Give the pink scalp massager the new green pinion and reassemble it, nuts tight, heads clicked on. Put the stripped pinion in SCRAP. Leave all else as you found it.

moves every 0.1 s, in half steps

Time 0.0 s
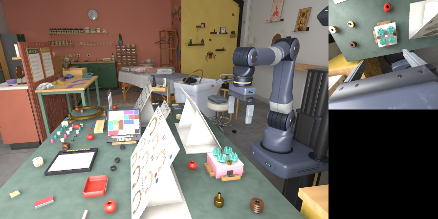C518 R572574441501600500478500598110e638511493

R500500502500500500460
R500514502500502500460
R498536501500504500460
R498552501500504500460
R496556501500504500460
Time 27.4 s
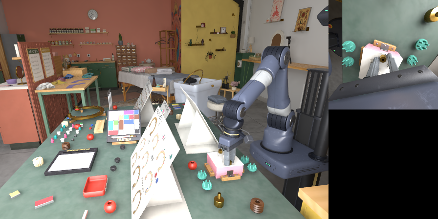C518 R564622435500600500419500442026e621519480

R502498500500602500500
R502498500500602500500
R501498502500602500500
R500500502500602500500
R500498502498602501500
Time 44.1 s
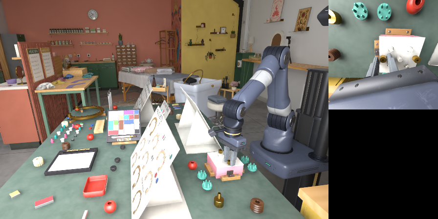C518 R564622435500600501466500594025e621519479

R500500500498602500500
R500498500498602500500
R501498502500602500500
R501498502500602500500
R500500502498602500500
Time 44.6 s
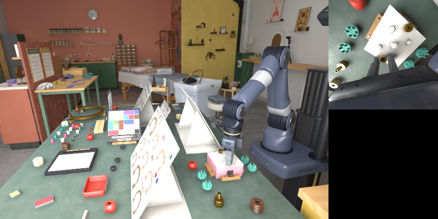C518 R564622435501600500559500580025e621519479

R500500502498602501500
R501498502500602502500
R502498500500602500500
R502500500498602500500
R500500502498602500500
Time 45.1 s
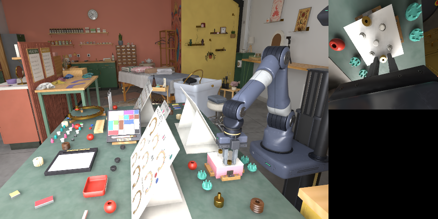C518 R564622434500600499600500496025e621519480

R500498502500602500500
R500498502500604500500
R501498502500578500500
R501498502500536500500
hold
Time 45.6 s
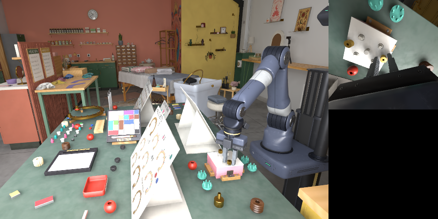C518 R564622435500600500577500436025e621519480

hold
R501500502500500502474
hold
hold
R500498502
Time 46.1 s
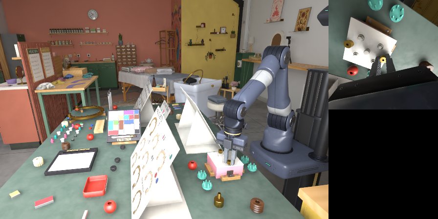C518 R564622435499600500577500436016e621519480

R500498502500492500500
R500498502500456500500
R500498502500418500500
R500498502500402498500
R500498502502398499500
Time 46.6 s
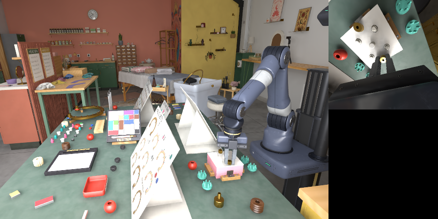C518 R564622435500600500600500492016e621519480

R500498502502396500500
R500498502500398500500
R500498502500398500500
R500498502500398500500
R500498502500398500500
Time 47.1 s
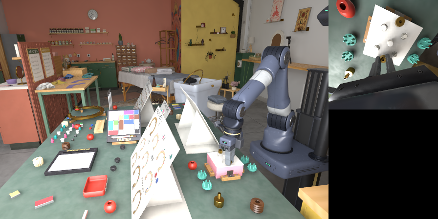C518 R564622435500600499570500571016e621519480

R500498502502396500500
R500498502502400500500
R500498502502398500500
R500498502502398500500
R500498502502396500500
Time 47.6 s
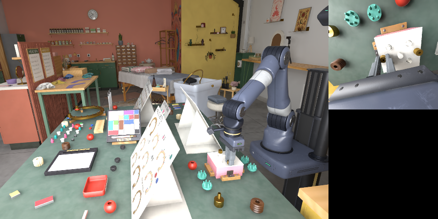C518 R564622435501600500470500595016e621519480

R500498502502398500500
R500498502502398500500
R500498502500398500500
R500498502500398500500
R500498502502398500500
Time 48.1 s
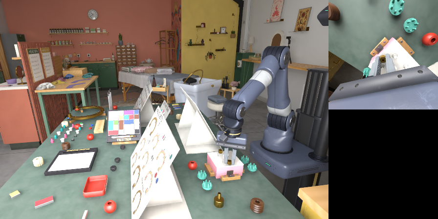C518 R564622435501600500404500529016e621519479

R500498502502398500500
R500498502500398500500
R500498502500396500500
R500498502500398502500
R500498502500396500500
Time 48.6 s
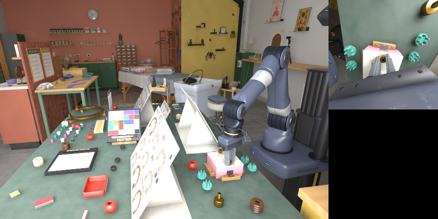C518 R564622435500600500423500437016e621519480

R500498502502396500500
R500498502500398502500
R500498502500398500500
R500498502502398500500
R500498502500398500500
